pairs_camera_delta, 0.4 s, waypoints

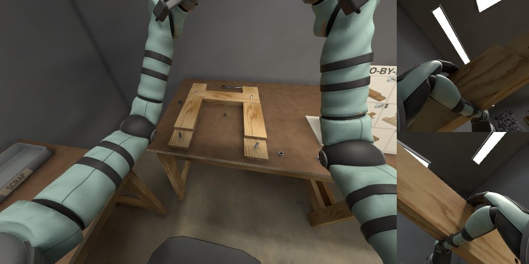R 93 -299 187, -100 -3 5, 0 -83 -55, 81, tips 13 -2 106, 17 95 100, 3 95 103. L 71 -301 189, 88 26 -40, 0 84 55, 81, tips 13 3 104, 18 -94 100, 4 -94 103. Base. Camera 461, -4 -67 -74

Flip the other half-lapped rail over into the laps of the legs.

R: position x=-2 y=+0 z=+0 rotation rx=+0.0 ry=+0.2 rz=-0.3 grip=-11 thumb thumb_x=+1 thumb_y=+36 thumb_z=-1 index index_x=-1 index_y=-21 index_z=+5 middle middle_x=+0 middle_y=-20 middle_z=+2 | L: position x=+2 y=+1 z=-1 rotation rx=+0.1 ry=-0.1 rz=+0.3 thumb thumb_x=+0 thumb_y=+2 thumb_z=+0 index index_x=+0 index_y=-3 index_z=-1 middle middle_x=+0 middle_y=-2 middle_z=-1 | base forward=+0 left=+0 turn_left=+0.0
